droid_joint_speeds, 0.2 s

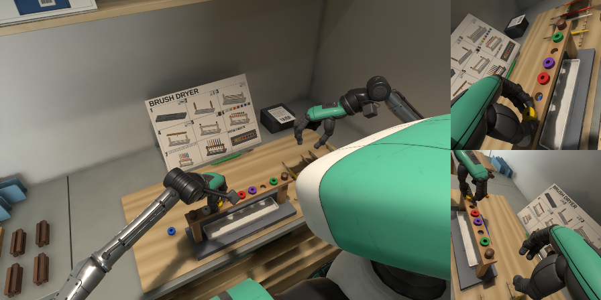R joints 31 60 -2 121 92 -79 -4, 438 -217 250, 0 25 -97, 72 68 17, 33, tips 15 23 124, 24 71 125, 6 71 125, -10 40 66, -21 39 60. L joints 87 63 -81 128 74 -56 23, 431 89 160, 1 -4 -100, -70 72 -4, 16, tips 14 -32 125, 23 -64 126, 6 -63 125, -10 -43 56, -22 -42 51. Torso joints 258. Base. Camera -1 247 763, 68 -30 -66, -44 -89 -5

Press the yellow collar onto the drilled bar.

[0.00, 0.00, 0.00, 0.00, 0.00, 0.00, 0.00, 0.66, 0.000, 0.000, 0.000, 0.000, 0.000, 0.000, 0.000, 0.000, 0.000, 0.000, 0.000, 0.000, 0.000, 0.000, 0.000, 0.00, -0.01, 0.00, 0.00, 0.00, 0.00, 0.00, 0.98, -0.002, 0.017, 0.006, 0.003, -0.011, 0.003, 0.002, -0.009, 0.007, 0.000, 0.000, 0.000, 0.000, 0.000, 0.000, 0.000, 0.000, 0.000, 0.00]
